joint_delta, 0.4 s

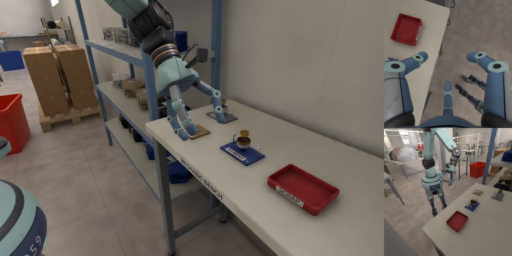R joints -27 14 117 -54 55 -127, 439 51 185, 31 -54 -78, -95 -25 -21, 84, tips 0 -52 146, 43 25 147, -43 25 147. Torso joints 286. Base. Camera 370 -346 390, 13 88 -46, 99 -16 -3

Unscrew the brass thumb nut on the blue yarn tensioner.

R513560351651445393488t500504500i499499500m501499500 B500500500
